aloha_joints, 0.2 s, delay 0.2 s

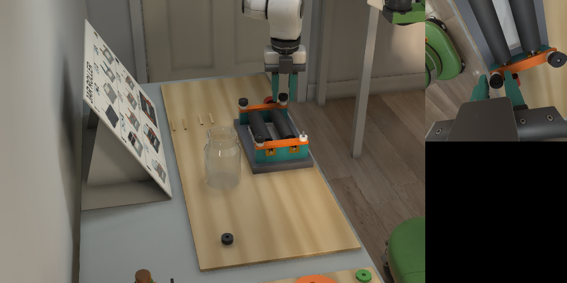R joints 66 92 -93 133 -91 86 164, 619 -9 96, 0 0 -100, 99 -12 0, 29. Torso joints 331. Base. Camera 884 1283 796, -6 -84 -54, -100 8 -3
[1.148, 1.602, -1.626, 2.321, -1.586, 1.506, 2.866, 0.31, 0.331, 0.000, 0.000, 0.000]

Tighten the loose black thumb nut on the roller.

[1.148, 1.603, -1.622, 2.320, -1.579, 1.509, 2.020, 0.31, 0.330, 0.000, 0.000, 0.000]
